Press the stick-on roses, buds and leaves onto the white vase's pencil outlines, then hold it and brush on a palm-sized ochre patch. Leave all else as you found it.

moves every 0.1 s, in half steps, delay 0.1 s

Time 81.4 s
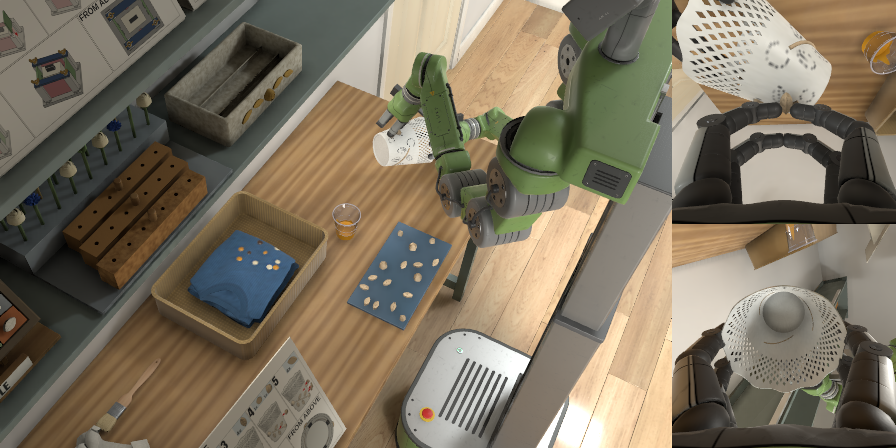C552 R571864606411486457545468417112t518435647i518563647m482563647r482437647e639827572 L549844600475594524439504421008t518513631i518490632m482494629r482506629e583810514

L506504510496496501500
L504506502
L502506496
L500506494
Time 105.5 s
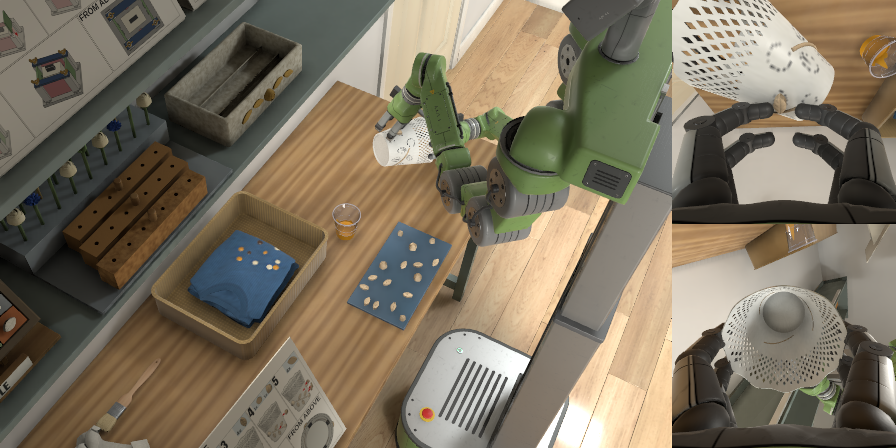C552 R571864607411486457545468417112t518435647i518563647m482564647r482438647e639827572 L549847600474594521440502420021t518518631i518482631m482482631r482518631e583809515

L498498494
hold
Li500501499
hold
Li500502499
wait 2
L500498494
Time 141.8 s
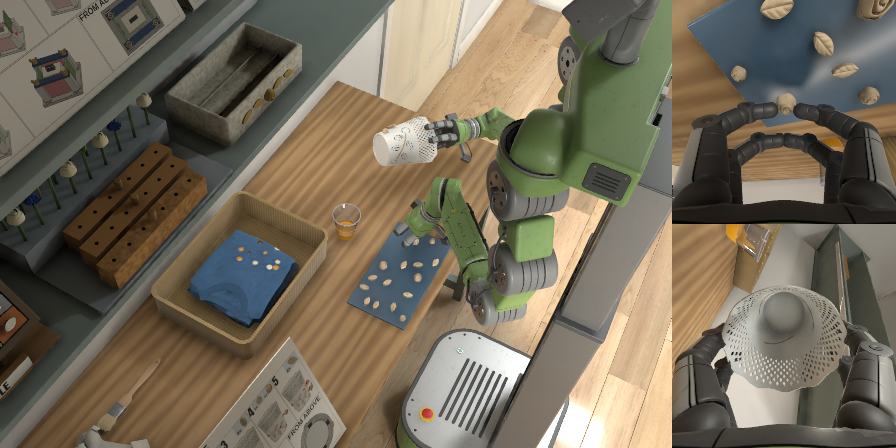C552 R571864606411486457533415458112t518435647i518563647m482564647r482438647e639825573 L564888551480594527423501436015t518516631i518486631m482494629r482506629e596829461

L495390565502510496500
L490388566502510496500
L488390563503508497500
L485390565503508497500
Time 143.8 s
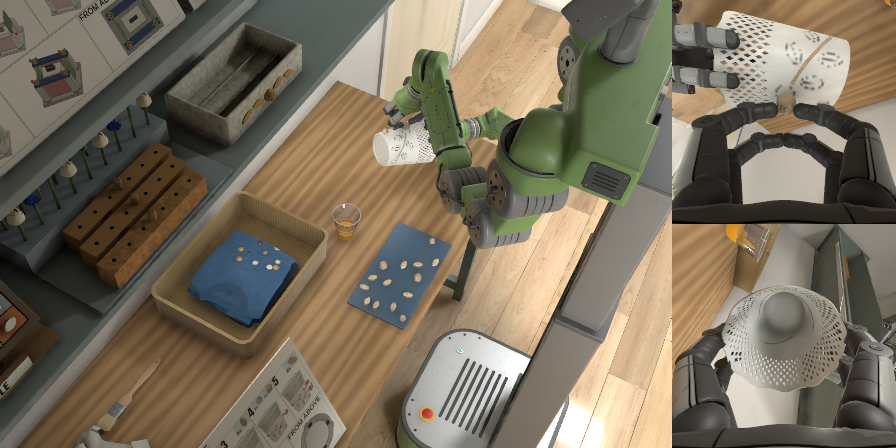C552 R571864607411486457533415458112t518435647i518563647m482564647r482438647e639825573 L557843606486594531410501456015t518516631i518486631m482494629r482506629e583809515

L503518495
L500508497
L500502497
hold
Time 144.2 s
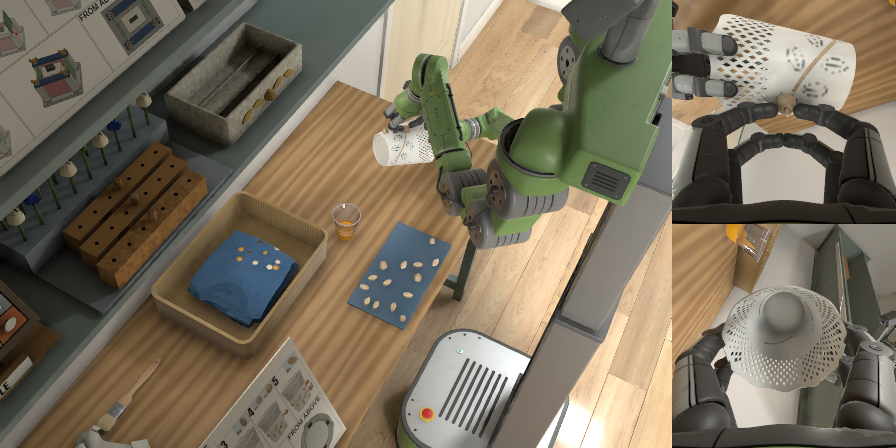C552 R571864607411486457533415458112t518435647i518563647m482563647r482437647e639825573 L557846605486594531410501457015t518516631i518486631m482494629r482506629e583810514

hold
Lt500495497i500507496m500505497r500495497
R502496496498500501500 Lt500499500i500501500m500501500r500499500
Lt500501500i500499500m500499500r500501500
L499498496t500502500i500498500m500498500r500502500
Lt500503500i500497500m500498500r500502500
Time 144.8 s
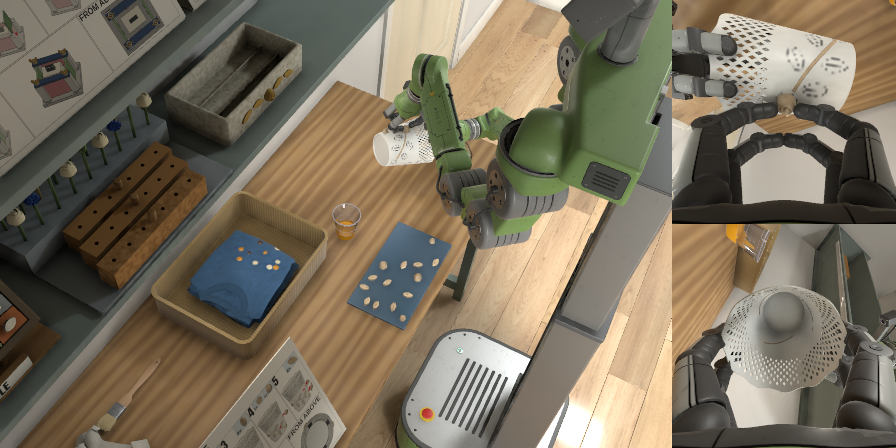C552 R571864606410486458533415459112t518435647i518563647m482563647r482437647e639825573 L557846605486594531410501457016t518517631i518486631m482493630r482507630e583810514

Lt500504500i500497500m500497500r500503500
R500498497 L498486501t500507499i500492499m500488500r500512500
L496476501t500504499i500494499m500487500r500513500
L483478496t500501500m500489501
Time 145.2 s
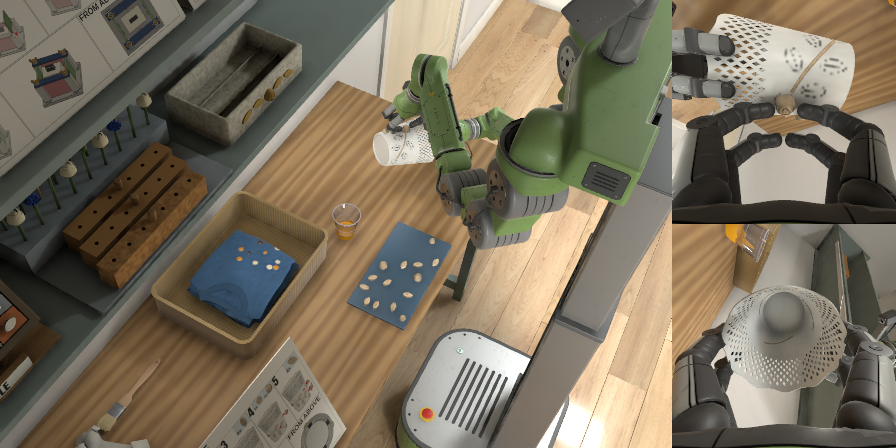C552 R571864607411486458533415459112t518435647i518563647m482564647r482438647e639825573 L557845606486594531410501457027t518523631i518480631m482486630r482514630e582809515

L474492488t500499500i500499500r500505501
L480502488t500499500
L491506492
L499508496t500499500
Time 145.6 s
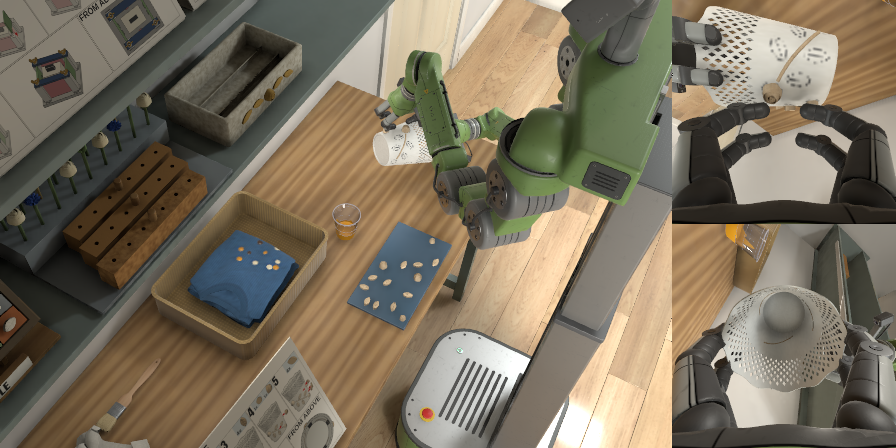C552 R571864606411486458533415459112t518435647i518563647m482564647r482438647e639825573 L553844605486594531410501457029t518523631i518478630m482478630r482521631e581809514

L502508496
hold
hold
L503496497
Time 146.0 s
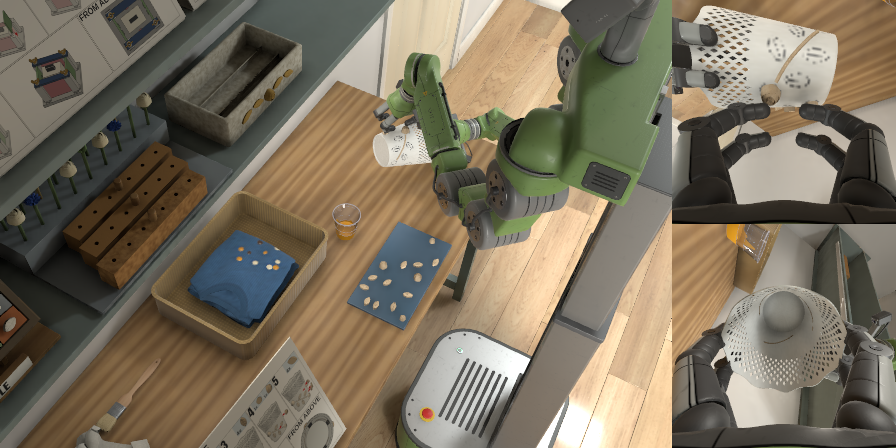C552 R571864606411486457533415459112t518435647i518563647m482563647r482437647e639825573 L553845604486594531410501457028t518522631i518479629m482478630r482521631e581809514

L504490499i500499502
L513492502
L519498504
L518510503
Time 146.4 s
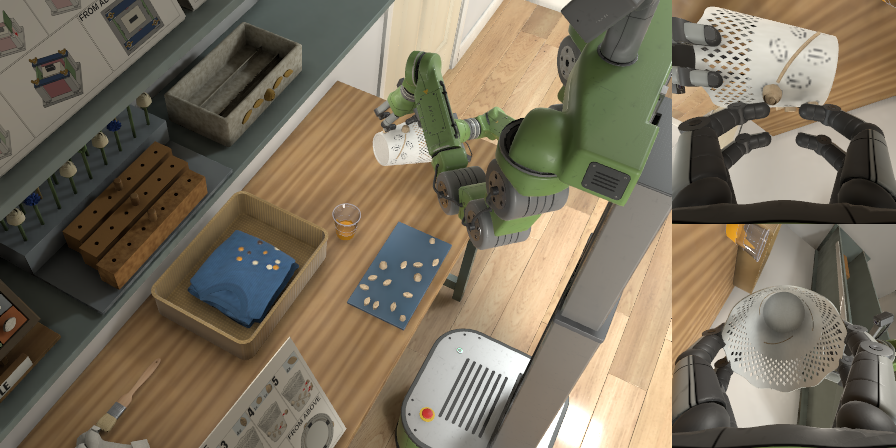C552 R571864607411486458533415459112t518435647i518563647m482564647r482438647e639825573 L554844605486594531410501457029t518522631i518478631m482478630r482521631e582809515

L510518499i500500499
L502514496
L499504496
hold
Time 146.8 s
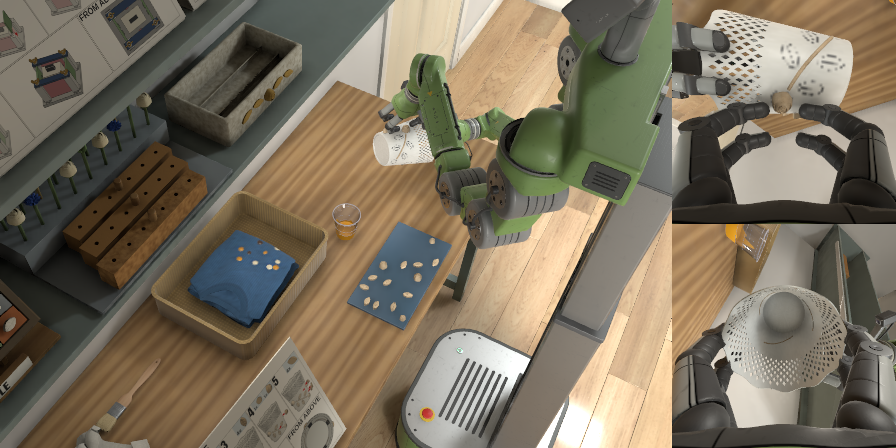C552 R571864607411486458533415459112t518435647i518563647m482564647r482438647e639825573 L556846606486594531410501457029t518522631i518478631m482478630r482521631e582810514

L500500497
hold
hold
L499496496
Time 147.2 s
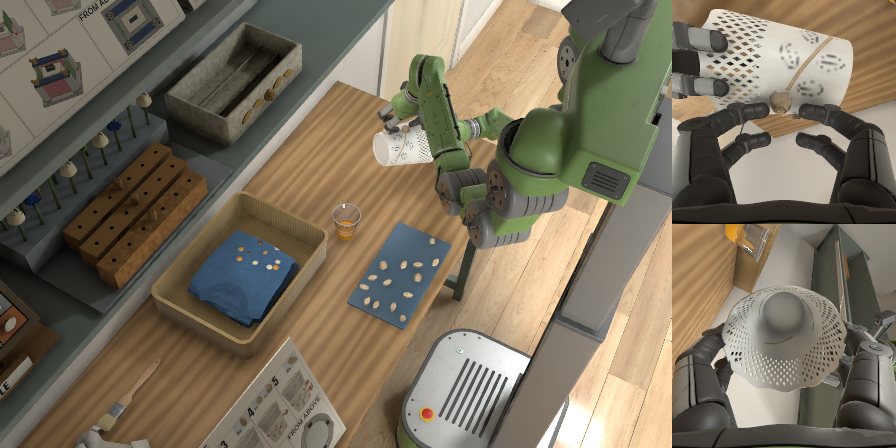C552 R571864607411486458533415459112t518435647i518563647m482564647r482438647e639825573 L555847606486594531410501457029t518522631i518478630m482478630r482521631e582810514

L495496494
L495496494
hold
hold
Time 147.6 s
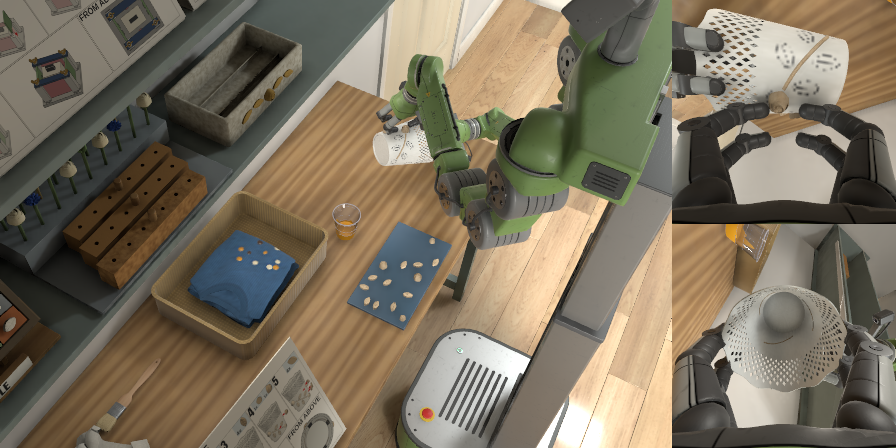C552 R571864607411486458533415459112t518435647i518563647m482564647r482438647e639825573 L555846605486594531410501457029t518522631i518478630m482478630r482521631e582810514

L500498497
hold
hold
L503494497
L508488501
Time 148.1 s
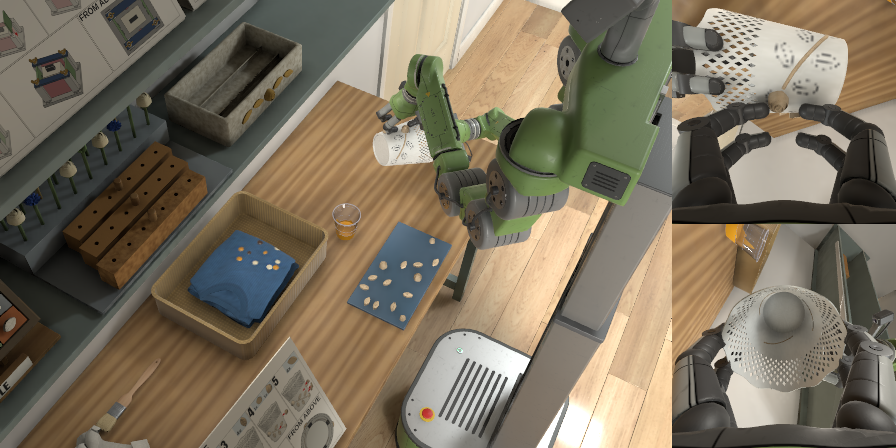C552 R571864607411486458533415459112t518435647i518563647m482564647r482438647e639825573 L555846605486594531410501457029t518522631i518478630m482478630r482521631e582810514

L522482510
L530482517
L524490513
L511500504
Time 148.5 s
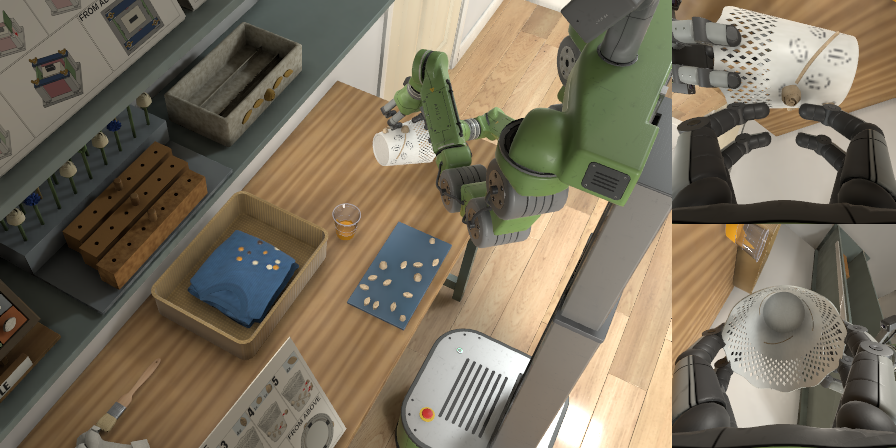C552 R571864606411486458533415459112t518435647i518563647m482564647r482438647e639825573 L558844607486594531410501457029t518522631i518478630m482478630r482521631e583808516

L503506497
L499508496
hold
hold
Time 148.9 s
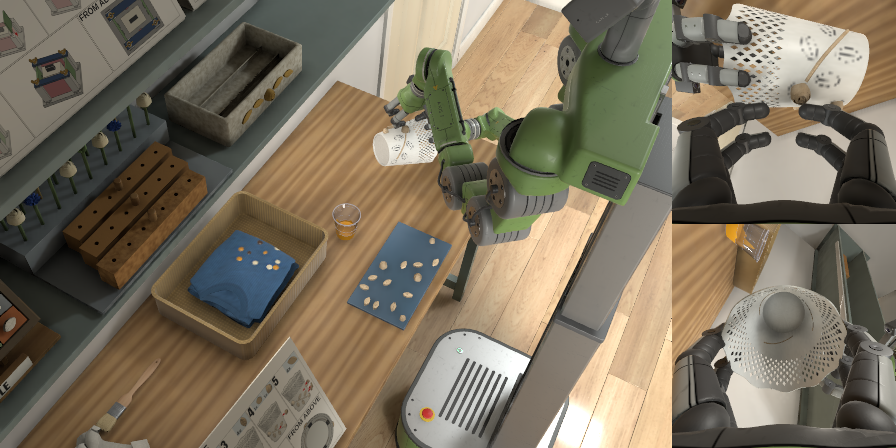C552 R571864606411486457533415459112t518435647i518563647m482563647r482437647e639825573 L559844608486594531410501457028t518521630i518478630m482478630r482521631e583808516

L502496496
L500490494t500501501
L491492489
L483498483
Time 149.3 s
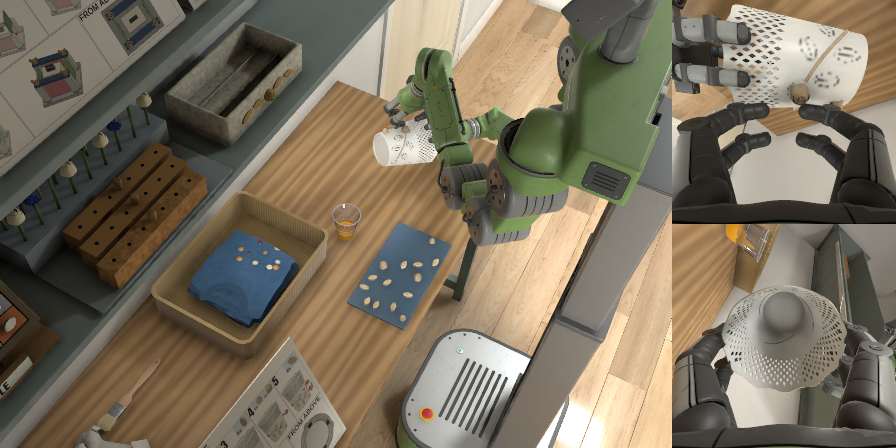C552 R571864607411486458533415459112t518435647i518563647m482564647r482438647e639825573 L559844608486594531410501457029t518522631i518478630m482478630r482521631e583808516

L487510485
L495516491
L500514497
L502506499
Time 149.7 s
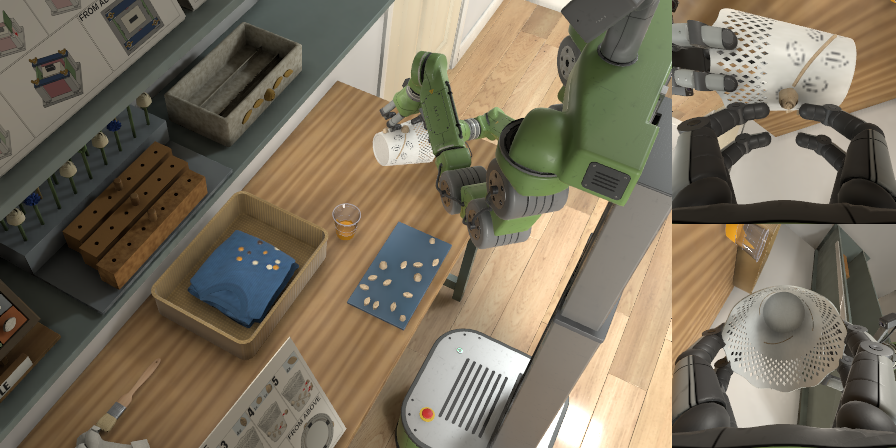C552 R571864606411486458533415459112t518435647i518563647m482564647r482438647e639825573 L557846606486594531410501457029t518522631i518478630m482478630r482521631e583809514

hold
hold
hold
hold
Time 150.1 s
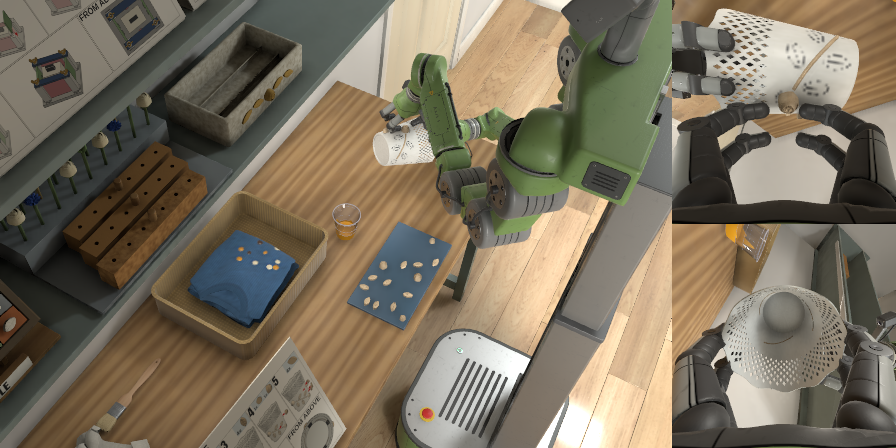C552 R571864606411486458533415459112t518435647i518563647m482564647r482438647e639825573 L557846606486594531410501457029t518522631i518478630m482478630r482521631e583809515

hold
L503498497
L507496499
L507496499
hold
Rt500531503i500458501r500535501 L503498497
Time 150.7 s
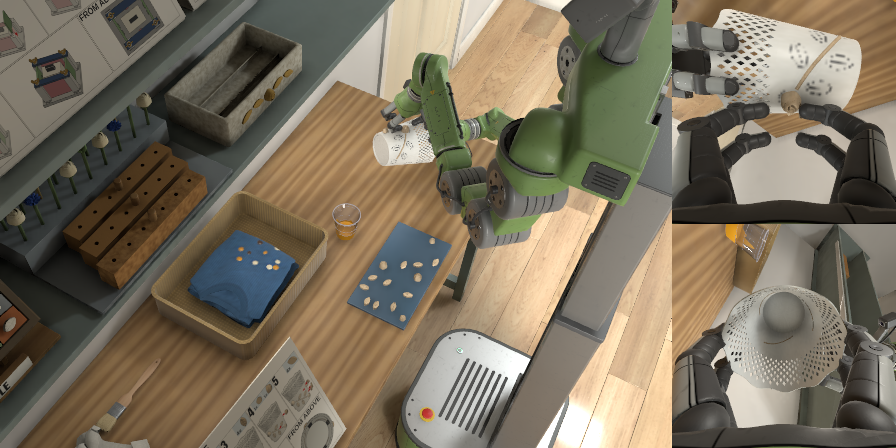C552 R571864607411486458533415459112t518435647i518563647m482564647r482438647e639825573 L558846607486594531410501457029t518522631i518478630m482478630r482521631e583809515

hold
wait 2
L498494494
L494488492
L480484486
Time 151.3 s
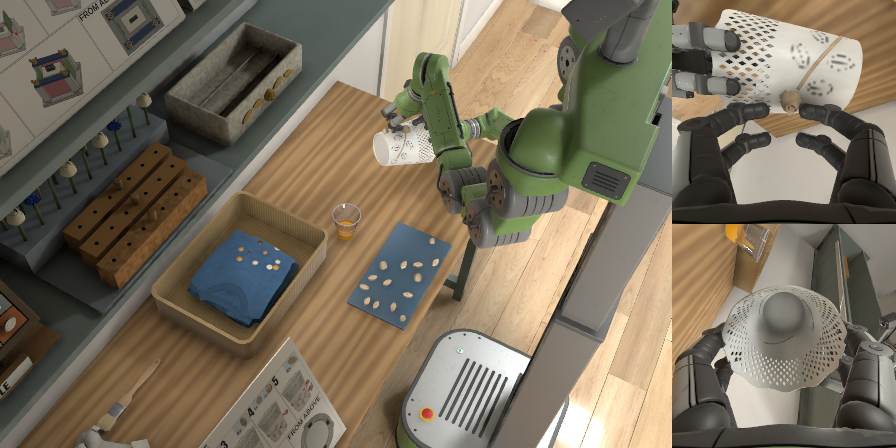C552 R571864607411486458533415459112t519435647i518564647m482564647r482438647e639825573 L557846606486594531410501457029t518522631i518478630m482478630r482521631e583809515

L469484479
L475492482
L489500491
L499506496
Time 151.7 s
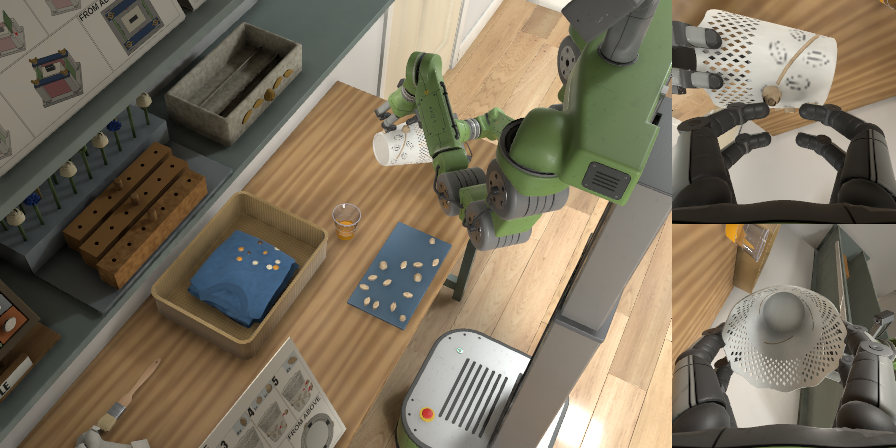C552 R571864606411486458533415459112t519435647i518564647m482564647r482438647e639825573 L553844604486594531410501457029t518522631i518478630m482478630r482521631e581809513

L503506497
L503504497i500500501
hold
L502496496
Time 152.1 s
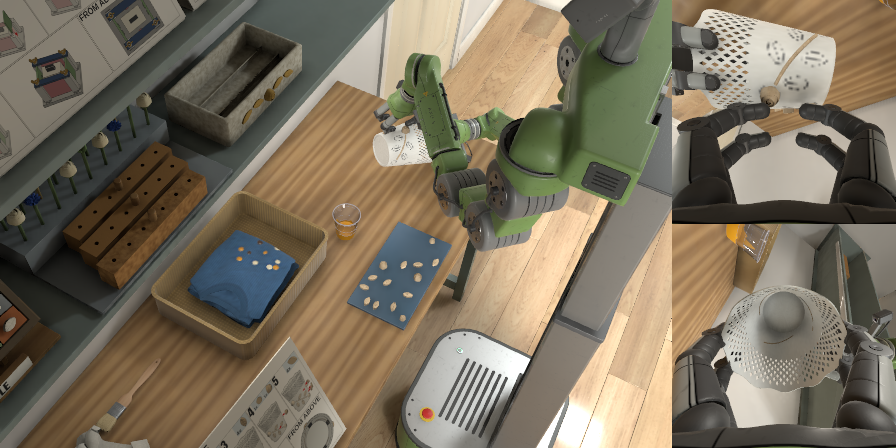C552 R571864606411486457533415459112t519435647i518563647m482563647r482437647e639825573 L553844604486594531410501457028t518522631i518478629m482478630r482521631e581809513

L503490497
L511492504
L519498510
L516510507
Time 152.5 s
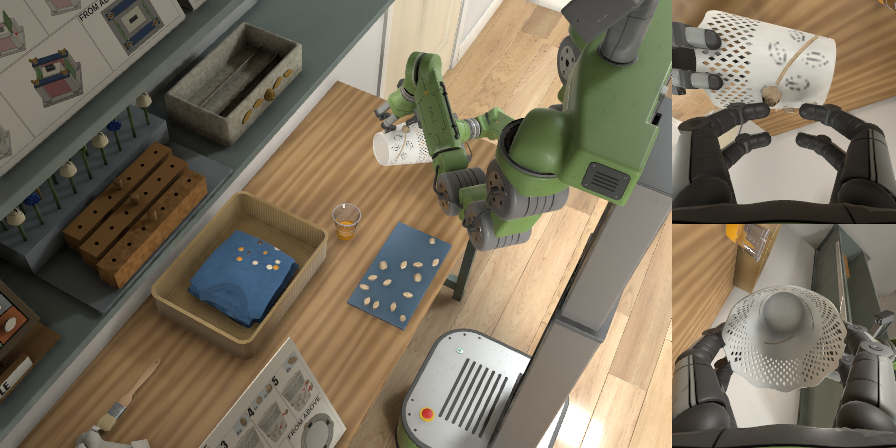C552 R571864607411486458533415459112t519435647i518564647m482564647r482438647e639825573 L554843604486594531410501457029t518522631i518478631m482478630r482521631e581809514

L508518501
L502514496
L499506496
hold
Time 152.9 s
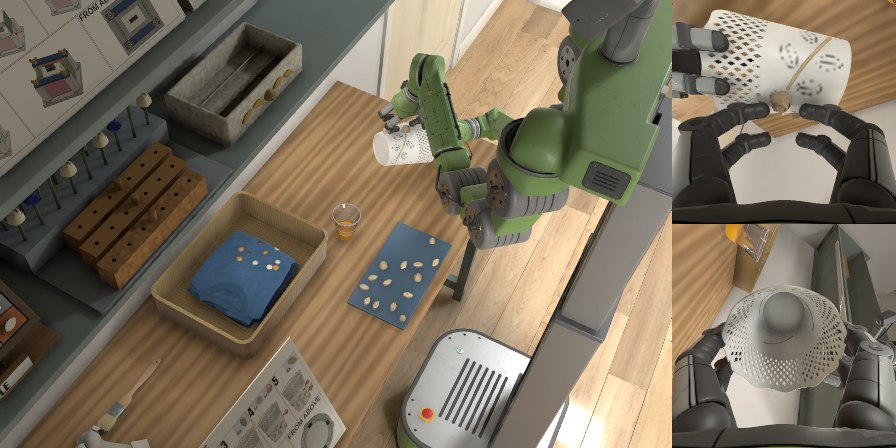C552 R571864607411486458533415459112t519435647i518564647m482564647r482438647e639825573 L556846605486594531410501457029t518522631i518478631m482478630r482521631e582810514

hold
hold
L499496496
L496496493
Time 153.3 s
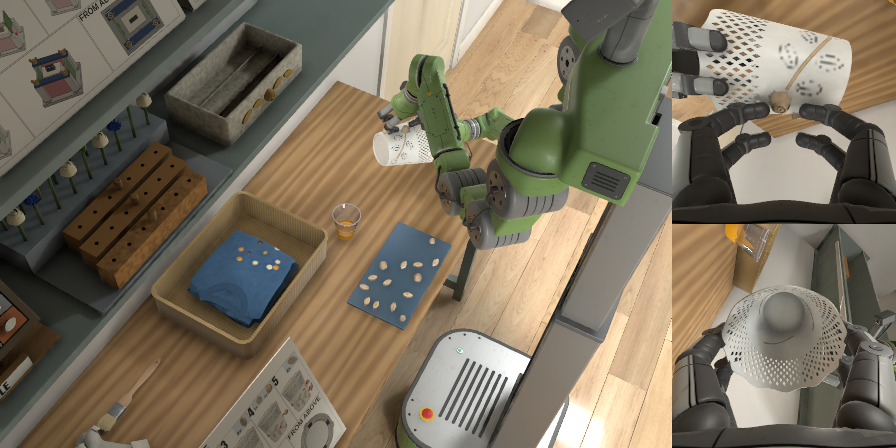C552 R571864607411486458533415459112t519435647i518564647m482564647r482438647e639825573 L555846605486594531410501457029t518522631i518478631m482478630r482521631e582810514

hold
L498498494
hold
L500498497
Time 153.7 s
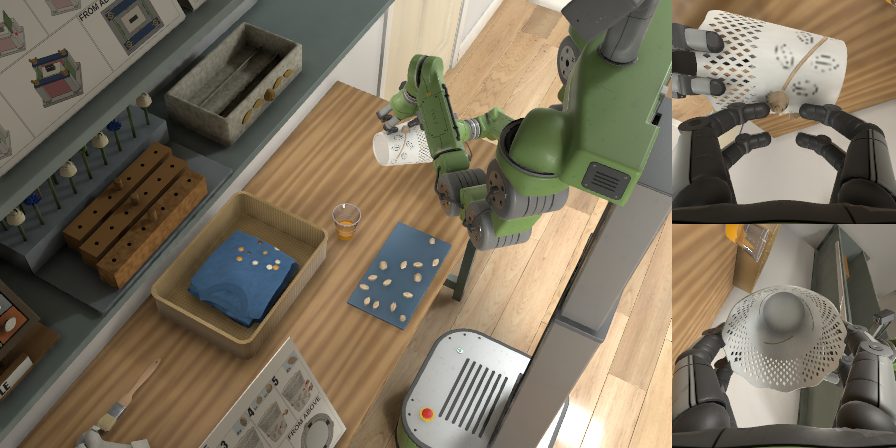C552 R571864606411486458533415459112t519435647i518564647m482564647r482438647e639825573 L555846605486594531410501457029t518522631i518478631m482478630r482521631e582810514

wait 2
L504494499
L508488501
L521482509
L531482515
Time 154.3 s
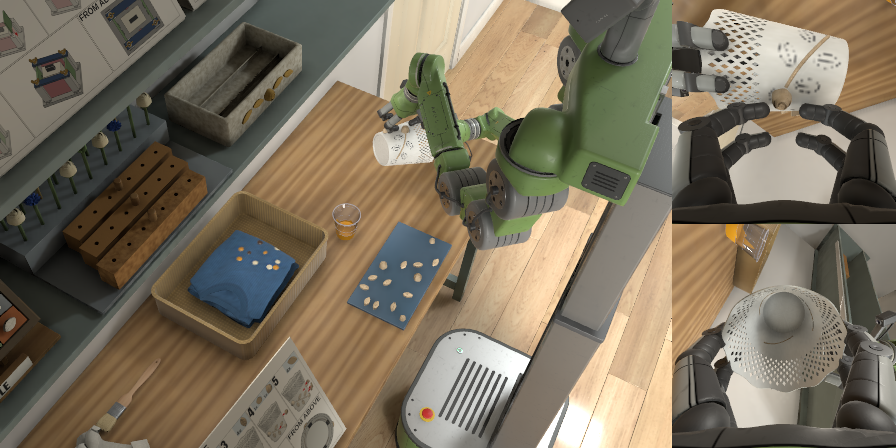C552 R571864607411486458533415459112t519435647i518564647m482564647r482438647e639825573 L556845605486594531410501457029t518522631i518478631m482478630r482521631e582809514

L525490511
L513500502
L503506497
L499508496
